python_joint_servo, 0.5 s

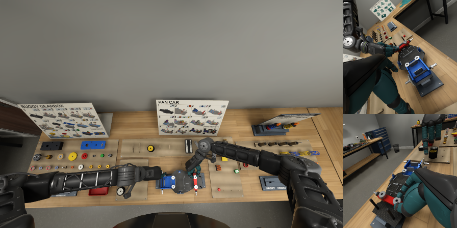R joints 32 43 -91 95 98 -66 -51, 135 -140 62, -66 -23 -71, -27 96 -6, 5, tips 14 32 124, 16 60 125, 6 45 63, -10 43 55. L joints 27 60 -97 130 24 -35 -4, 151 92 109, 1 2 -100, -3 100 2, 68, tips 15 9 124, 15 -105 124, 6 -44 74, -10 -40 66. Torso joints 656. Base. Head 0 69. Camera 216 0 886, 36 0 -93, 0 -100 0
right.servo_j([0.566, 0.759, -1.589, 1.659, 1.717, -1.149, -0.896])
right.gripper.move(0.005)
right.move_thumb(0.014, 0.032, 0.124)
right.move_index(0.016, 0.060, 0.125)
right.move_middle(0.006, 0.045, 0.063)
right.move_ring(-0.010, 0.043, 0.055)
left.servo_j([0.472, 1.042, -1.686, 2.271, 0.426, -0.604, -0.069])
left.gripper.move(0.068)
left.move_thumb(0.015, 0.009, 0.124)
left.move_index(0.015, -0.105, 0.124)
left.move_middle(0.006, -0.044, 0.074)
left.move_ring(-0.010, -0.040, 0.066)
torso.move(0.656)
base.move(0.000, 0.000, 0.000)
head.move(-0.002, 1.201)

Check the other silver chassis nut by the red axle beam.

right.servo_j([0.575, 0.781, -1.587, 1.703, 1.715, -1.149, -0.869])
right.gripper.move(0.017)
right.move_thumb(0.014, 0.023, 0.124)
right.move_index(0.015, 0.070, 0.125)
right.move_middle(0.006, 0.044, 0.068)
right.move_ring(-0.010, 0.041, 0.059)
left.servo_j([0.005, 0.738, -1.536, 2.234, -0.449, -1.196, 0.537])
left.gripper.move(0.034)
left.move_thumb(0.015, -0.013, 0.125)
left.move_index(0.015, -0.081, 0.126)
left.move_middle(0.006, -0.044, 0.075)
head.move(-0.005, 1.201)
